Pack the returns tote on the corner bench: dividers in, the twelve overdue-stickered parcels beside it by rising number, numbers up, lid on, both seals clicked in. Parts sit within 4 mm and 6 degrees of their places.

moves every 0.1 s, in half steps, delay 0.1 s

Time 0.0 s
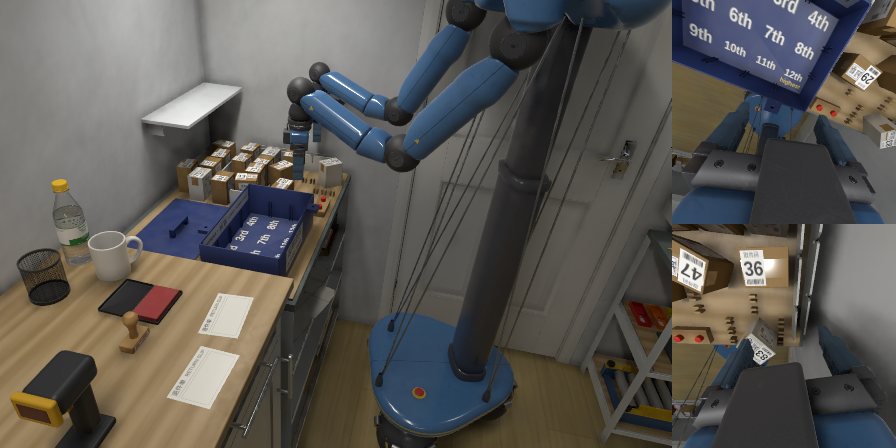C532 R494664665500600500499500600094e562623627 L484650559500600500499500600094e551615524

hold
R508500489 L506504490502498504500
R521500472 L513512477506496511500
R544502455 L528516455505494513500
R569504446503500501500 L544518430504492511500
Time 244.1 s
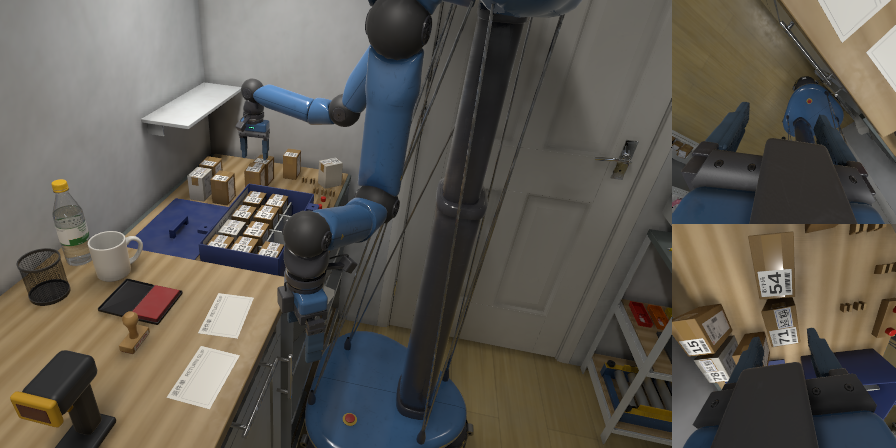C532 R441671624500600500599500484064e515613593 L496660404500600500462500593094e531624472

R500500500
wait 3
R500514500
R499530501
R499536501
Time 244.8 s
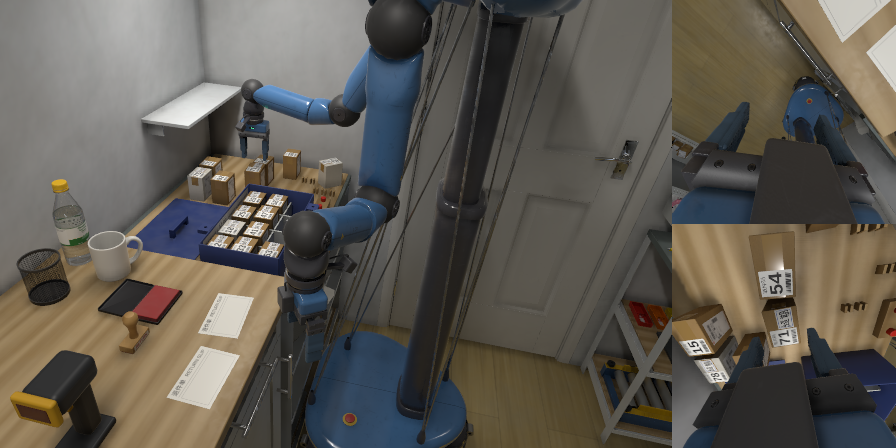C532 R441672624500600500599500484064e515613593 L496660404500600500462500593094e531624472

R497536500
R497532500
R500524500
R500516500
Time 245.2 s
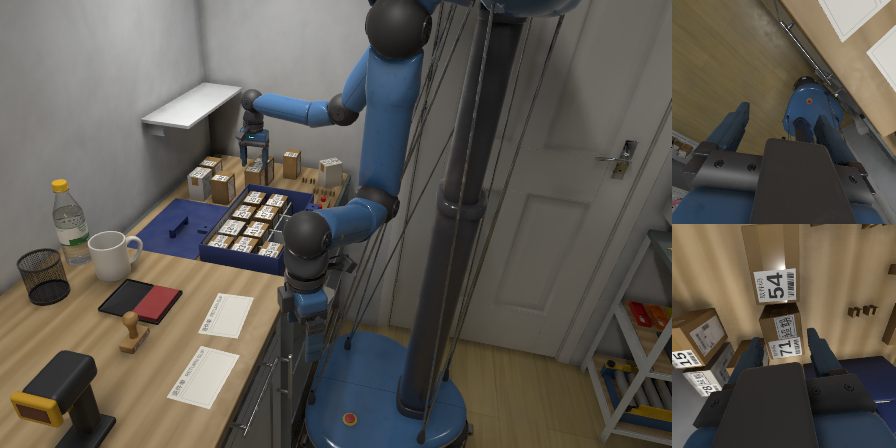C532 R441681624500600500599500484064e514613593 L496660404500600500462500593094e531624472

R500514500500502500497
R500508500
R500504500
R500502500500500500497
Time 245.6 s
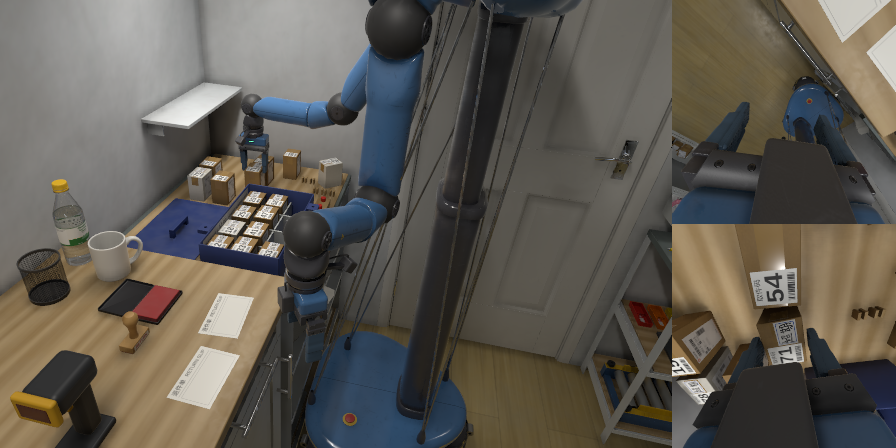C532 R441683624500600500599500483061e514612594 L496660404500600500462500593094e531624472

hold
R500500500500500500497
hold
R500498500500500500497
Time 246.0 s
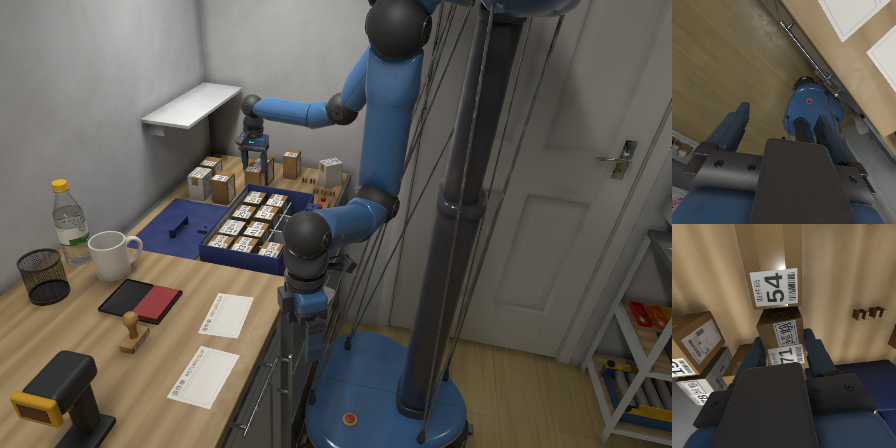C532 R441684624500600500599500483055e514612594 L496660404500600500462500593094e531624472

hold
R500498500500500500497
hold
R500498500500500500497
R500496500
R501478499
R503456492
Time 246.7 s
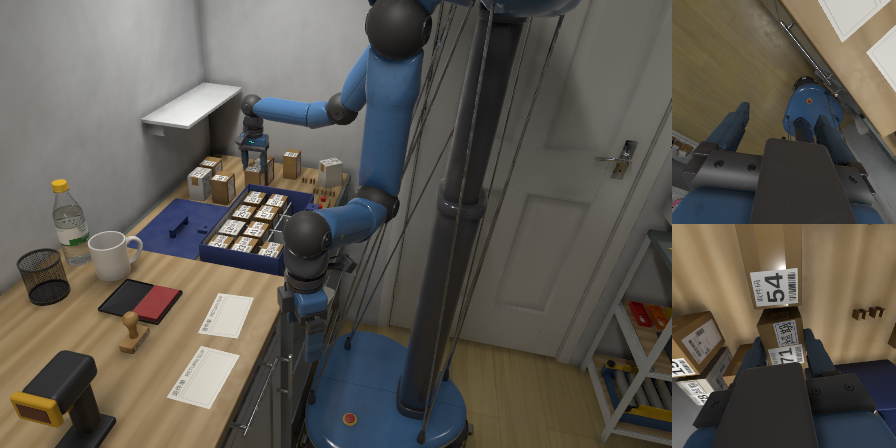C532 R441683624500600500599500483054e513612594 L496660404500600500462500593094e531624472

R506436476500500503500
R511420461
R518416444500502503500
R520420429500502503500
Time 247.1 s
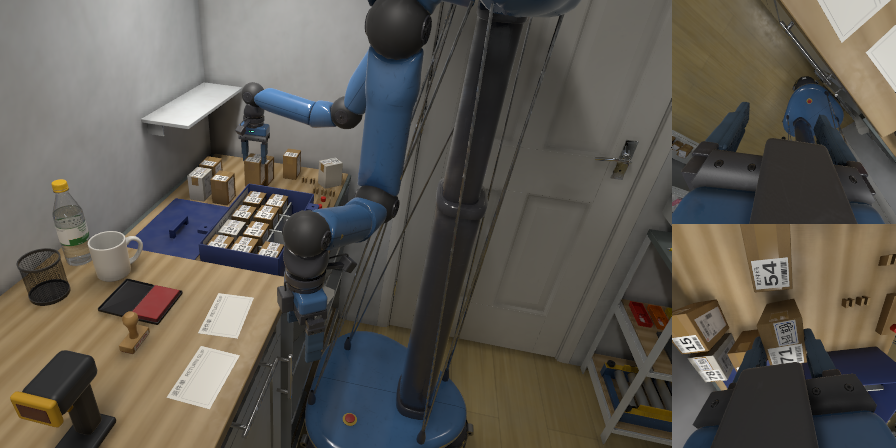C532 R442670620499600500599501483055e517615591 L496660404500600500462500593094e531624472

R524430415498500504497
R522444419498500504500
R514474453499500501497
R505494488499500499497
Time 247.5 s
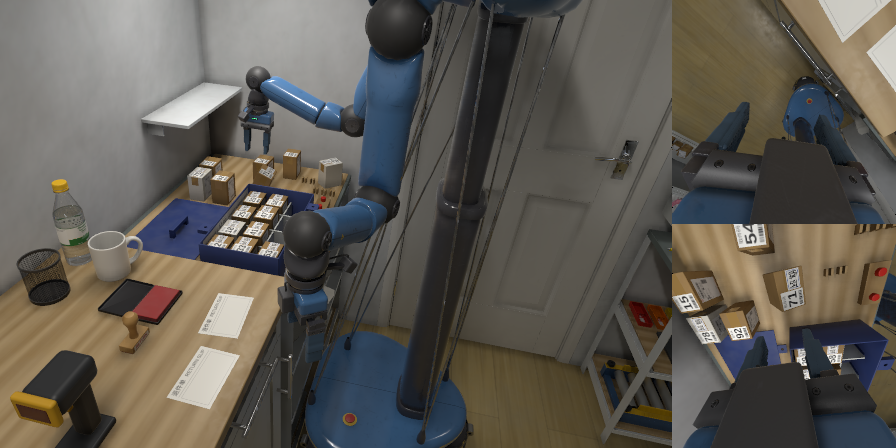C532 R447654602495600500598505483048e525618584 L496660404500600500462500593094e531624472

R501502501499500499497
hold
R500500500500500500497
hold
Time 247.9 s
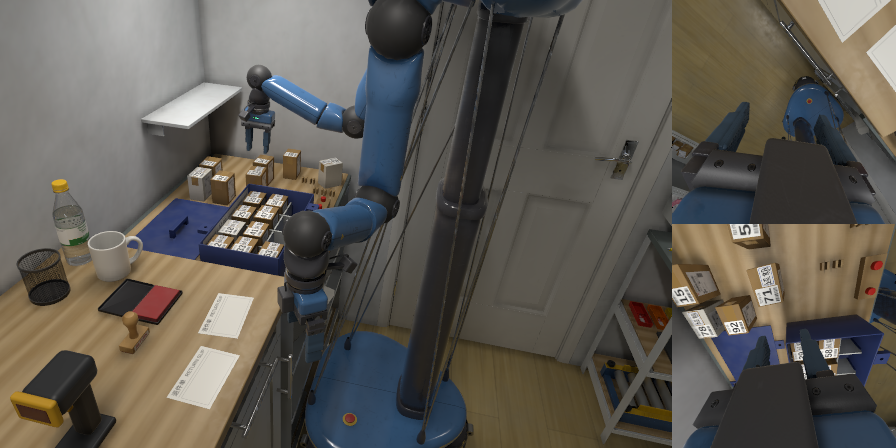C532 R447654601495600499598504482045e525618584 L496660404500600500462500593094e531624472

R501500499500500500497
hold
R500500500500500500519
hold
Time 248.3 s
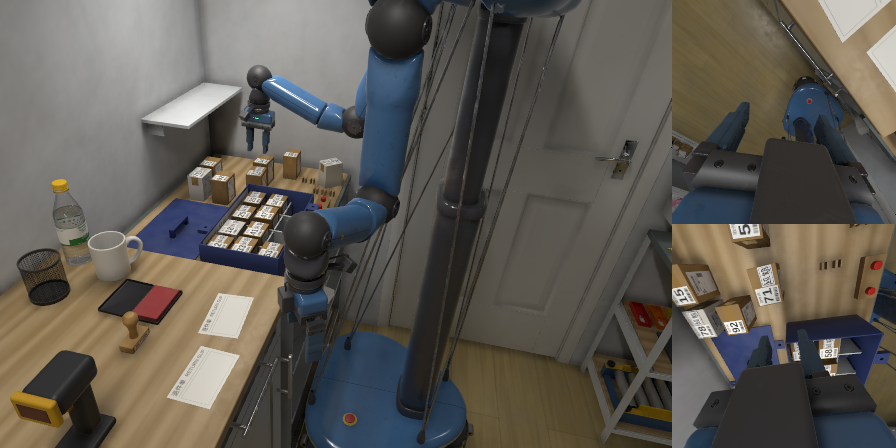C532 R447654601495600499598505482039e525618584 L496660404500600500462500593094e531624472

hold
hold
hold
hold
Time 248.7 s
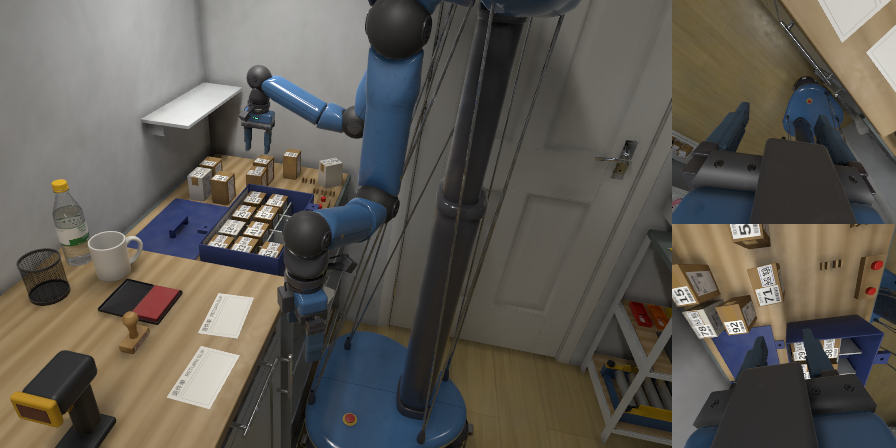C532 R447654601495600500598505482058e525618584 L496660404500600500462500593094e531624472

hold
hold
R496512517499500499506
R492526534500498497500
R487540552502498496500
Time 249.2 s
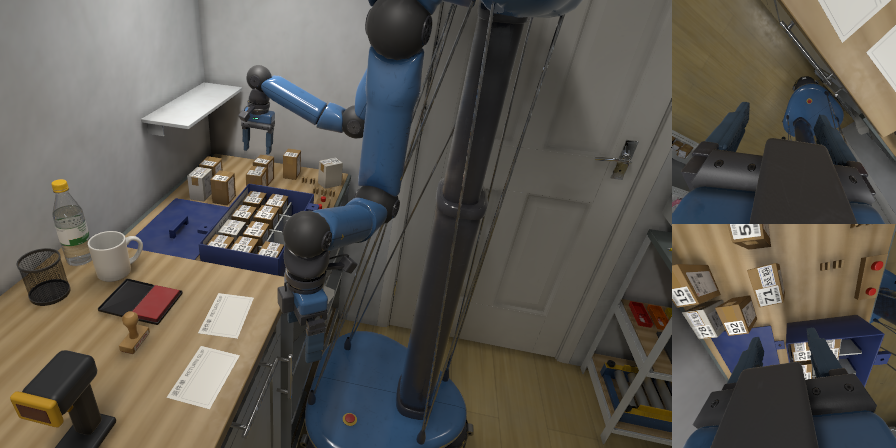C532 R447655602496600499598504482064e524618584 L496660404500600500462500593094e531624472

R485552561502498496500
R487552552500498497500
R492544536500498497500
R496532522
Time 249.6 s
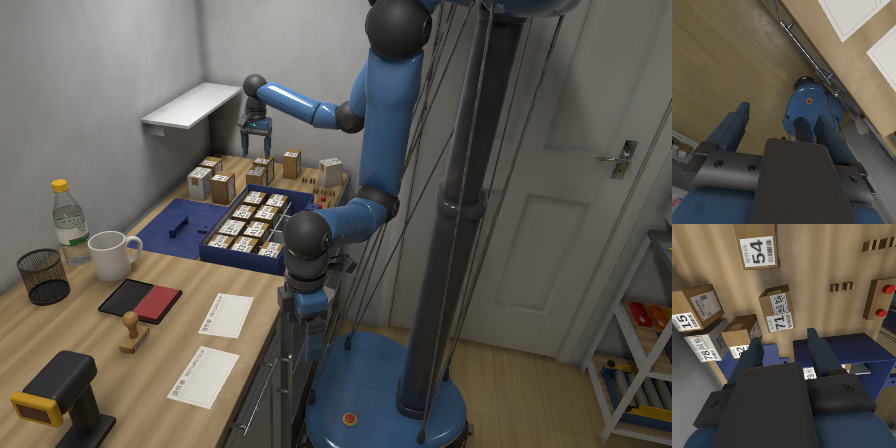C532 R444665614499600499599501484064e520616588 L496660404500600500462500593094e531624472

R497524511
R498512504
hold
hold
